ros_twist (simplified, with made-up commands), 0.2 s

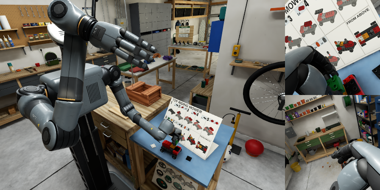R 538 13 1608, 33 75 -57, 91 -41 -1, 96, tips 17 -13 122, 29 106 123, 6 107 125, -18 107 121. L 477 364 940, -2 0 -100, 5 -100 0, 26, tips 16 -22 123, 25 -65 125, 6 -66 125, -14 -42 56. Base. Camera 832 -306 1687, -61 65 -46, 75 66 -7

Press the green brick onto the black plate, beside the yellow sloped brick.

right_twist: {linear: {x: 0.000, y: 0.000, z: 0.000}, angular: {x: 0.00, y: 0.00, z: 0.00}}
right_gripper: {position: 0.096}
right_thumb: {thumb_x: 0.000, thumb_y: 0.000, thumb_z: 0.000}
right_index: {index_x: 0.000, index_y: 0.000, index_z: 0.000}
right_middle: {middle_x: 0.000, middle_y: 0.000, middle_z: 0.000}
right_ring: {ring_x: 0.000, ring_y: 0.000, ring_z: 0.000}
left_twist: {linear: {x: 0.069, y: 0.013, z: -0.044}, angular: {x: 0.03, y: 0.03, z: 0.01}}
left_gripper: {position: 0.012}
left_thumb: {thumb_x: 0.000, thumb_y: 0.000, thumb_z: 0.000}
left_index: {index_x: 0.000, index_y: 0.000, index_z: 0.000}
left_middle: {middle_x: 0.000, middle_y: 0.000, middle_z: 0.000}
left_ring: {ring_x: 0.000, ring_y: 0.000, ring_z: 0.000}
cmd_vel: {linear: {x: 0.000, y: 0.000}, angular: {z: 0.00}}
